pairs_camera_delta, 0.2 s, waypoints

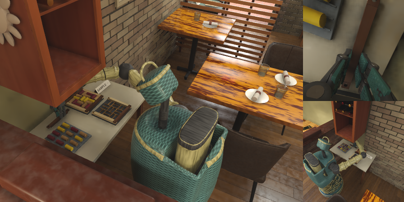R -622 89 1675, -5 77 64, -90 -31 31, 19. Base. Camera 1202, 5 -77 -64

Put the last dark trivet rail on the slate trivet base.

position x=+3 y=-16 z=-13 grip=-9 | base forward=+0 left=+0 turn_left=+0.0
